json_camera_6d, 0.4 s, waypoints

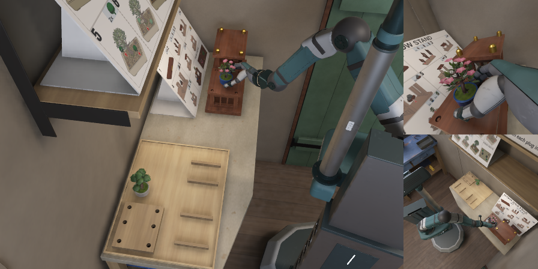R 103 -228 1500, -84 29 47, 8 -77 63, 68, tips 15 5 125, 21 88 125, 4 88 125. Base. Camera 2010, 0 -63 -77
{"arm": {"position": [0.103, -0.228, 1.500], "rotation": [-0.542, -0.564, -0.623, 0.082, -0.773, 0.629], "gripper": 0.068, "thumb": [0.015, 0.005, 0.125], "index": [0.021, 0.088, 0.125], "middle": [0.004, 0.088, 0.125]}, "base": [0.000, 0.000, 0.000]}

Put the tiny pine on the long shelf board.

{"arm": {"position": [0.148, -0.231, 1.478], "rotation": [-0.540, -0.580, -0.609, 0.122, -0.770, 0.626], "gripper": 0.068, "thumb": [0.015, 0.005, 0.125], "index": [0.021, 0.089, 0.125], "middle": [0.004, 0.089, 0.125]}, "base": [0.000, 0.000, 0.000]}
